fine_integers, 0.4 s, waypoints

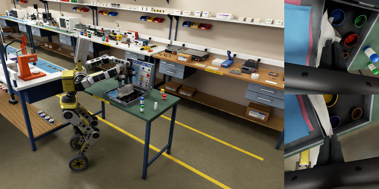R 432 -74 142, -1 -34 -94, 56 -78 28, 2. L 576 30 141, 7 -28 -96, 56 -78 27, 3. Base. Camera 68 -1978 1019, 27 85 -44, 96 -28 5
43240,-7415,14165,26820,8192,-1562,231,57587,3047,14059,27143,8536,-197,265,0,0,0

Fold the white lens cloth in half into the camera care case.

41411,-4899,12115,26878,8162,-1524,418,55770,5552,11959,27156,8542,-143,520,-41,-3,-1
